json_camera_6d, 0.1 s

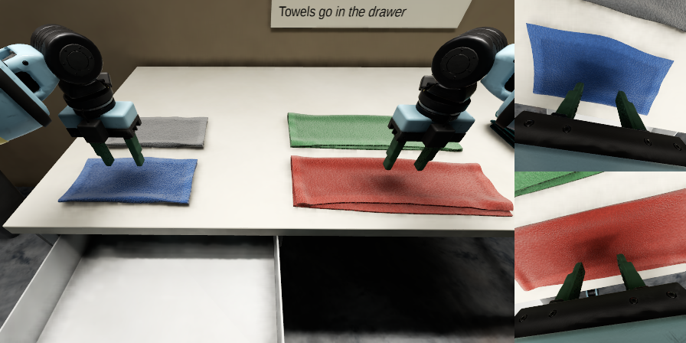R 301 -17 496, 0 70 71, 100 2 -2, 54. L -278 -26 504, 0 70 71, 100 1 -1, 54. Base. Head 0 46. Camera 1219, 0 -70 -72
{"right": {"position": [0.301, -0.017, 0.496], "rotation": [0.027, -0.712, 0.701, 1.000, 0.022, -0.016], "gripper": 0.054}, "left": {"position": [-0.278, -0.026, 0.504], "rotation": [0.008, -0.714, 0.700, 1.000, 0.006, -0.006], "gripper": 0.054}, "base": [0.000, 0.000, 0.000], "head": [0.000, 0.801]}

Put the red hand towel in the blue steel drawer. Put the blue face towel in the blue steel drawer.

{"right": {"position": [0.303, -0.006, 0.517], "rotation": [0.050, -0.712, 0.700, 0.999, 0.039, -0.031], "gripper": 0.054}, "left": {"position": [-0.279, -0.015, 0.525], "rotation": [0.014, -0.715, 0.699, 1.000, 0.011, -0.010], "gripper": 0.054}, "base": [0.000, 0.000, 0.000], "head": [0.000, 0.801]}
